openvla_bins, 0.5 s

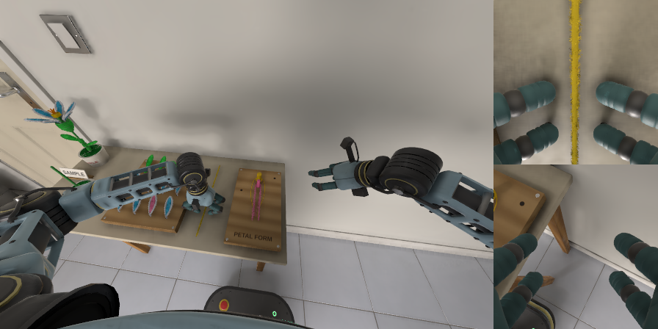R 238 34 507, -21 9 97, 94 -26 23, 60, tips 19 -38 131, 19 38 131, -19 38 131, -19 -37 131. L -143 159 592, 0 66 75, 99 11 -10, 26, tips 19 21 109, 19 -21 109, -19 -21 109, -19 22 109. Base. Head 7 48. Camera 522, 0 -66 -75

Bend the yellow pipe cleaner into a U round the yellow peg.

129 128 129 128 128 128 138 128 128 128 128 128 128 128 128 128 128 128 128 128 128 128 128 128 128 36 128 124 128 128 132 128 128 132 128 128 124 128 128 128 128 128 128
